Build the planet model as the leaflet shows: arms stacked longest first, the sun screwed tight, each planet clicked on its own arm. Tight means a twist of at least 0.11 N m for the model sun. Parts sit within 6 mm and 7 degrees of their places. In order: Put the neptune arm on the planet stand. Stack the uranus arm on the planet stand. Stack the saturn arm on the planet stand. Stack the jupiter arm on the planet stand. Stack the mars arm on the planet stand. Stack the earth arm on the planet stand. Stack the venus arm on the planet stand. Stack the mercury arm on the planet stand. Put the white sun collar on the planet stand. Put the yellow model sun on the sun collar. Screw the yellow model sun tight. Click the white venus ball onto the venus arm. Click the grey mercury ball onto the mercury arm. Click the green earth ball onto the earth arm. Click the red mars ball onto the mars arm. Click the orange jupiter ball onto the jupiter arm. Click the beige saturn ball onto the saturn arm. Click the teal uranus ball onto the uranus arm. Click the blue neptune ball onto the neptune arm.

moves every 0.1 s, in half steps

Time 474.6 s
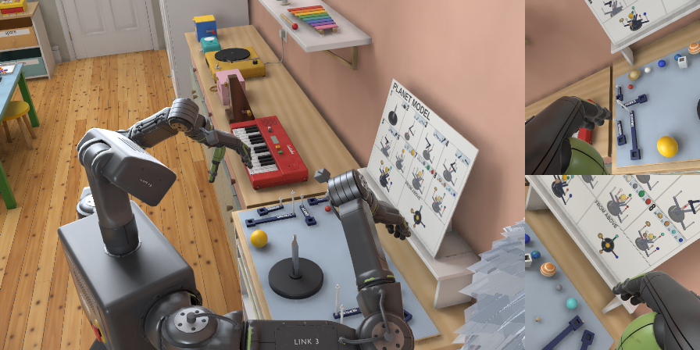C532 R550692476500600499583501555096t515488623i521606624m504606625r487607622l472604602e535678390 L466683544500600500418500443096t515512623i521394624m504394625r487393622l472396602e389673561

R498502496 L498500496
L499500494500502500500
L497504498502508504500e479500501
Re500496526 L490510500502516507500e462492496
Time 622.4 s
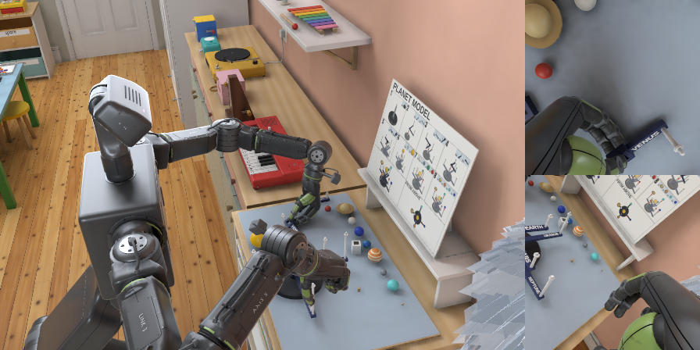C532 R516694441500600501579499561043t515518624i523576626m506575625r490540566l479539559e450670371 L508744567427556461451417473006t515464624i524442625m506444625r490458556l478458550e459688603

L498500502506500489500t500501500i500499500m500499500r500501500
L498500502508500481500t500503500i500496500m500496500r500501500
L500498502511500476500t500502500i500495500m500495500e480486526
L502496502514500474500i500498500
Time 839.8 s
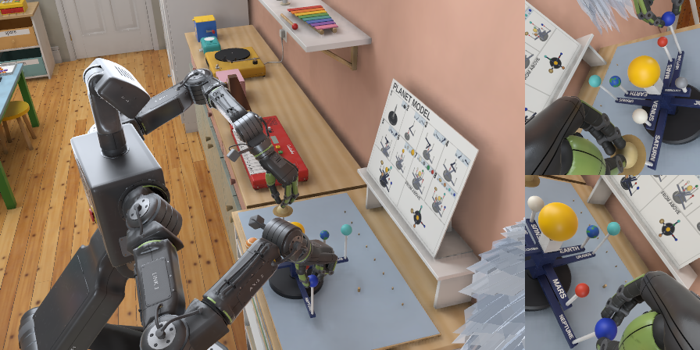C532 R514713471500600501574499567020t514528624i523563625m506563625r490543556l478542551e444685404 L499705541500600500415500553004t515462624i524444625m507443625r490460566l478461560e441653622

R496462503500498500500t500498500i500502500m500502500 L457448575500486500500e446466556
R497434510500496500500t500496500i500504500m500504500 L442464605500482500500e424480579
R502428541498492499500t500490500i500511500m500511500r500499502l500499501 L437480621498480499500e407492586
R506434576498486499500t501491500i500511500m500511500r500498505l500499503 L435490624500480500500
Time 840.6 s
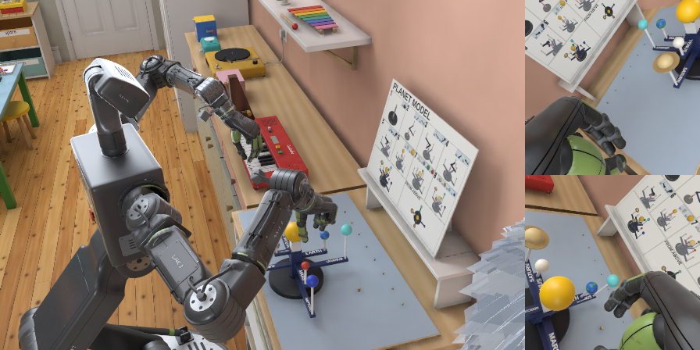C532 R516695494500600501564500577042t515518624i524575625m506575625r490541563l479539557e466670412 L474696588501600499404501527004t515462624i524444625m507443625r490460566l478461560e400652652

R499490535r500500502l500500502 L432494623502480501500e368530534
Rr500500502l501499503 L432494623502480501500e372536521
L435494622501480503500e378540510
L438494619499480502500e387540499
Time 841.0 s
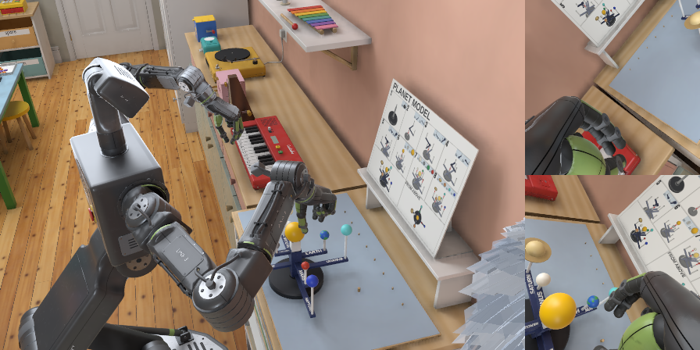C532 R516693498500600501562499578042t515518624i524575625m506575625r490541566l479539559e469668414 L460695614501600500401501512004t515462624i524444625m507443625r490460566l478461560e372660657

L442496610500480500500
L448496599502482501500
L456496581502488501500
R500500500 L468496562502492501500
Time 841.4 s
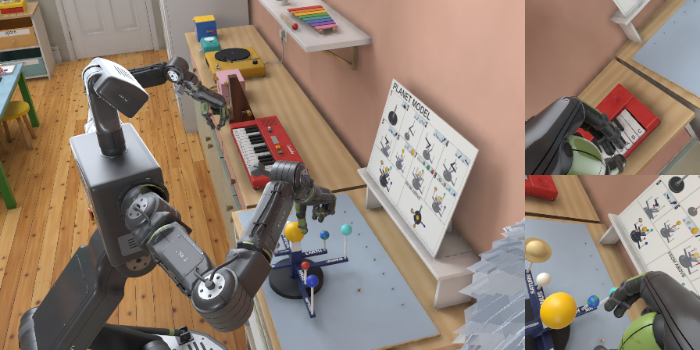C532 R516693498500600501562499578042t515518624i524575625m506575625r490541566l479539560e469668414 L448694635501600499400501499004t515462624i524444625m507443625r490460566l478461560e353667654

L483496534
L495498511
hold
L501500498499498502500
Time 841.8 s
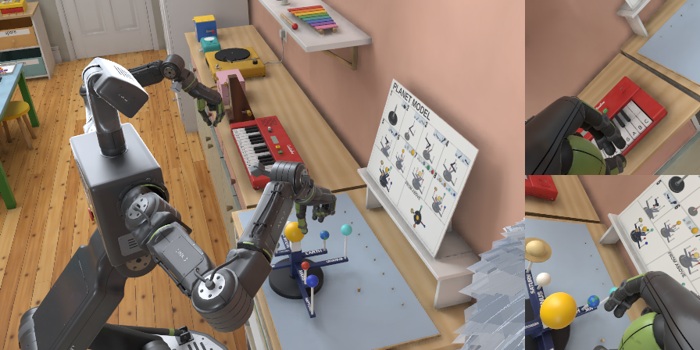C532 R516694498500600501562499578042t515518624i524575625m506575625r490541566l479539560e469668414 L446694640501600500400501498004t515462624i524444625m507443625r490460566l478461560e351669653

hold
L500498500500500500500
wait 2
R500498500
hold
R501498498 L501500498
hold
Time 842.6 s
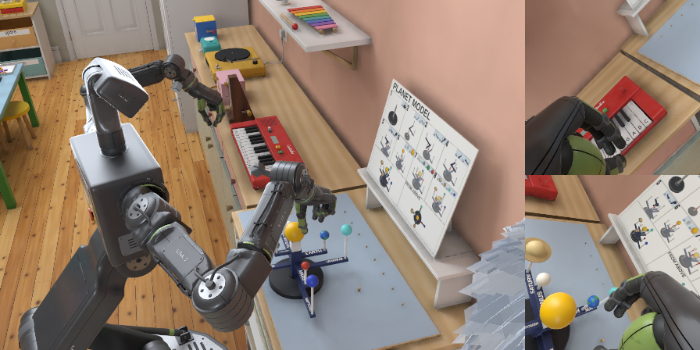C532 R516694498500600501562499578042t515518624i524575625m506575625r490541566l479539560e469668414 L446694640500600500400500497004t515462624i524444625m507443625r490460566l478461560e351668653

hold
R500500500 L500498500
hold
R497496492t500493500i500507500m500507500 Lt500513500i500488500m500488500
R492490476 Lt500516500i500484500m500485500
R482482454
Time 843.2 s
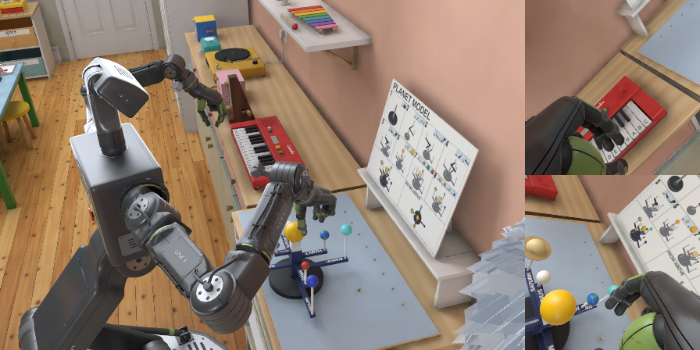C532 R515693496500600501562499578051t515514624i524580626m506580625r490541566l479539560e468669413 L446694640500600500400500497022t515471624i524435626m507434625r490460566l478461560e351668653

R475476432 Lt500507500
R470470419
R469470416
R469470416499500502500e461540488
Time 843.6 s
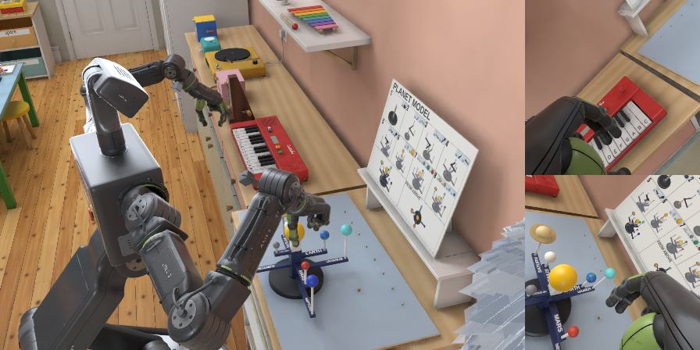C532 R510687480501600501562498578056t515511624i524582625m506582625r490541566l479539560e457677407 L446694639500600500400500497035t515478624i524428625m507428626r490460566l478461560e351668653

R469470416e465542490
R473472427e474532494
R480480446
R489486468
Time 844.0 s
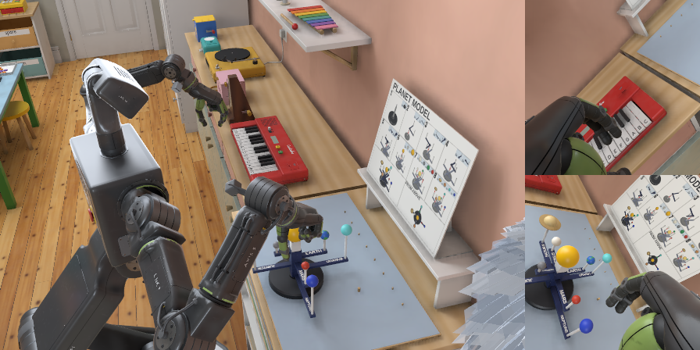C532 R504682464501600501562498578056t515511624i524582625m506582625r490541566l479539560e451684406 L446694639500600500400500497035t515479624i524428625m507428626r490460566l478461560e351669653

R497494488
hold
hold
hold
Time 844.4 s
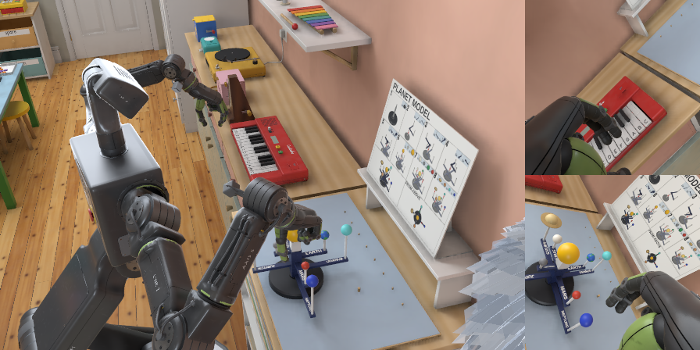C532 R504681462500600501562499578056t515511624i524582625m506582625r490541566l479539560e450684406 L446694639500600500400500497035t515479624i524428625m507428626r490460566l478461560e351669653

hold
hold
hold
hold
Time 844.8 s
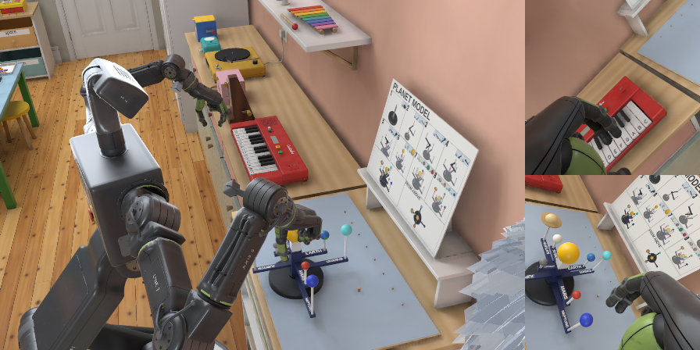C532 R504681462500600501562499578056t515511624i524582625m506582625r490541566l479539560e450684406 L446694639500600500400500497035t515479624i524428625m507428626r490460566l478461560e351669653

hold
hold
hold
hold
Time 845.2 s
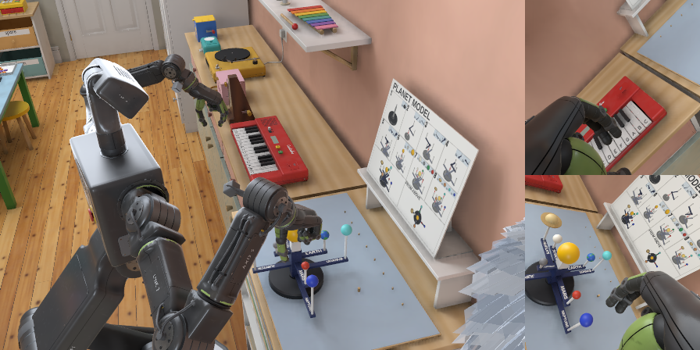C532 R504681462500600501562499578056t515511624i524582625m506582625r490541566l479539560e450684406 L446694639500600500400500497035t515479624i524428625m507428626r490460566l478461560e351669653

done
